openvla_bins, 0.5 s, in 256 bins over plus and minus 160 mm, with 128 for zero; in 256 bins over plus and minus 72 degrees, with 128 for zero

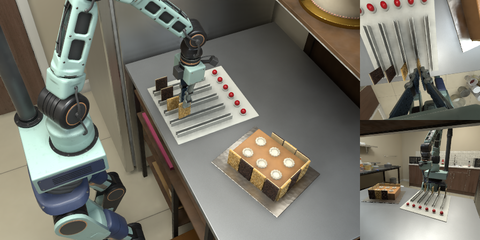R 17 -65 1389, -8 67 74, 51 66 -55, 7. Base. Camera 1140, 1 -64 -77

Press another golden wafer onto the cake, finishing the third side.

228 130 125 133 81 65 15 128 128 128
